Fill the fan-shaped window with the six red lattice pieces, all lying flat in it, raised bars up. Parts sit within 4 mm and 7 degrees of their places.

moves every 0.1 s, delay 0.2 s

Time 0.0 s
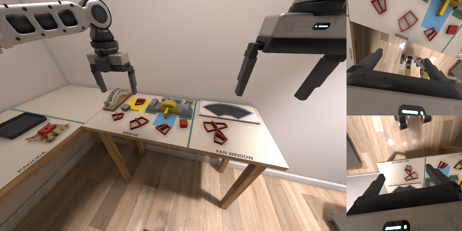C538 R550530304500600500401500514110e603487256 L449550347500600500599500486110e403507293 E508538

hold
B500500503
B500500512
B500500524
R499500500 L499500500 B500500536
B500500546
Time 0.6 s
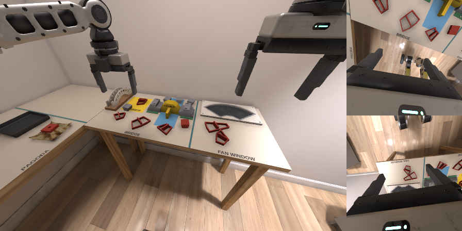C538 R550530304500600500401500514110e603487256 L449550347500600500599500486110e403507293 E508538

L499500500 B500500555
R499500501 L499500499 B500500563
B500500570
B500500574
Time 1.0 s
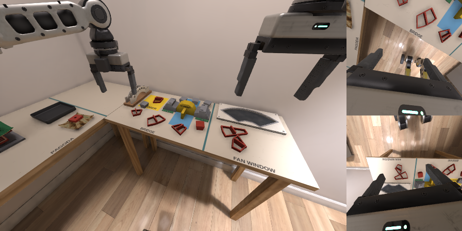C538 R550530304500600500401500514110e602487257 L449550347500600500599500486110e403507293 E508538

B500500576
B500500577
B500500575
L499500500 B500500572
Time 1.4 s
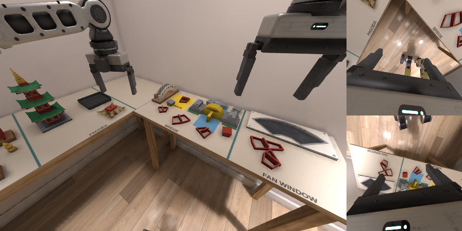C538 R550530305500600500401500514110e602487257 L449550347500600500599500486110e402507293 E508538

L500500500 B500500567
B500500560
B500500551
B500500542
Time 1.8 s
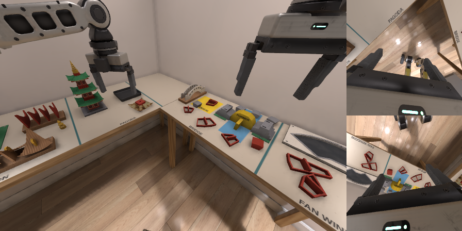C538 R550530305500600500401500514110e603487257 L449550347500600500599500486110e403507293 E508538

R501500499 L501500500 B500500531
B500500519
hold
R501500500 L501500501 B507500499
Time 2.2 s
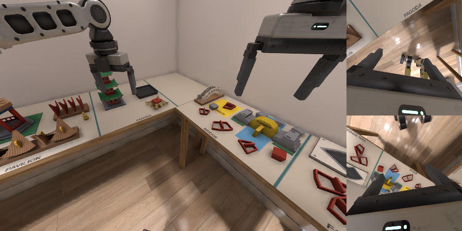C538 R550530304500600500401500514110e603487257 L449550347500600500599500486110e403507293 E508538

B520500494
L501501502 B534500491
B545500489
B553499486
